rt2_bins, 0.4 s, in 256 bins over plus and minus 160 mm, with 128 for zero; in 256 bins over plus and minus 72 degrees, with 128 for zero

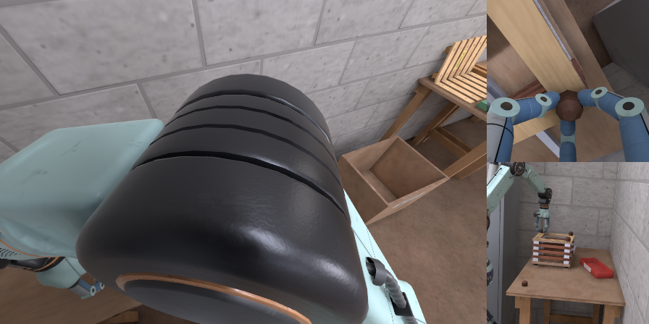R 194 488 183, 0 1 -100, -60 80 1, 22, tips 0 -18 145, 18 10 145, -15 9 145. Base. Head -13 53. Camera 48 194 681, 59 -13 -80, -22 -98 0

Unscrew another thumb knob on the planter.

0 128 128 128 127 127 207 242 128 128 128 128 128 128 128 128 128 128 128 128 128 128
